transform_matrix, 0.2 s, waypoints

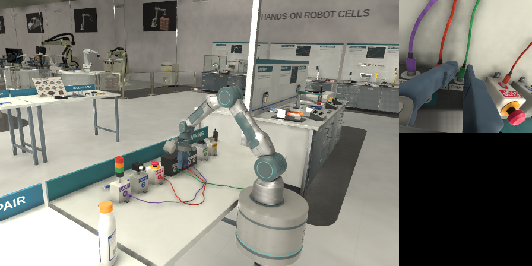R 593 -112 69, 5 20 -98, 17 96 20, 18. Base. Camera -143 1298 736, 38 -88 -27, -91 -41 4
matrix: -0.984 0.168 0.055 0.593 0.176 0.965 0.195 -0.112 -0.020 0.202 -0.979 0.069; gripper: 0.018
base: 0.000 0.000 0.000

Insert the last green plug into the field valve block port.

matrix: -0.972 0.227 0.064 0.554 0.236 0.950 0.204 -0.134 -0.015 0.213 -0.977 0.087; gripper: 0.028
